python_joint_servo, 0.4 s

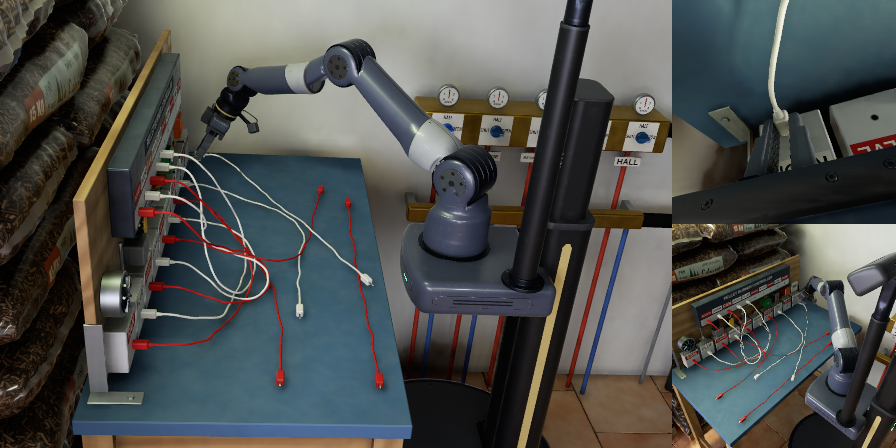R joints 38 66 40 23 52 -49, 671 -392 62, 49 0 -87, -1 100 0, 13. Torso joints 484. Base. Camera 448 1558 900, -7 -88 -47, -100 4 6
arm.servo_j([0.665, 1.147, 0.698, 0.396, 0.914, -0.853])
arm.gripper.move(0.013)
torso.move(0.484)
base.move(0.000, 0.000, 0.000)

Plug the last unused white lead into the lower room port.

arm.servo_j([0.651, 1.187, 0.615, 0.388, 0.949, -0.831])
arm.gripper.move(0.000)
